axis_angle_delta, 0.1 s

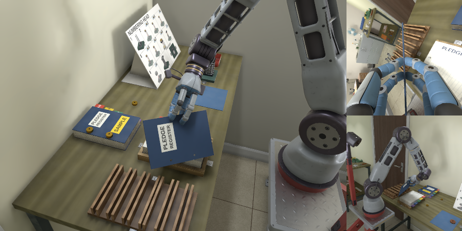R 683 5 194, 11 78 -61, 42 -59 -69, 0, tips 18 -6 145, 18 6 146, -18 7 145, -18 -5 146. Base. Camera 548 630 747, 18 -74 -65, -96 -27 5

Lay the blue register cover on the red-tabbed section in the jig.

position: -0.1 -2.5 -1.6; rotation: 0.54 0.36 -0.76 12.5; thumb: 0.0 3.0 -2.1; index: 0.0 -4.3 -3.5; middle: 0.0 -4.1 -3.2; ring: 0.0 4.1 -3.3
base: 0.0 0.0 0.0
